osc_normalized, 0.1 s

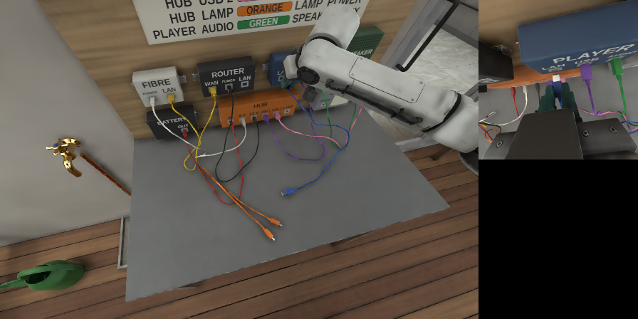R 982 -94 231, 53 1 -85, 0 -100 0, 15. Base. Head -14 57. Camera 510 178 602, 53 -13 -84, -24 -97 0

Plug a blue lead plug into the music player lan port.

[0.020, 0.000, 0.000, 0.000, 0.000, 0.000, 1.00, 0.000, 0.000, 0.000, 0.000, 0.000]
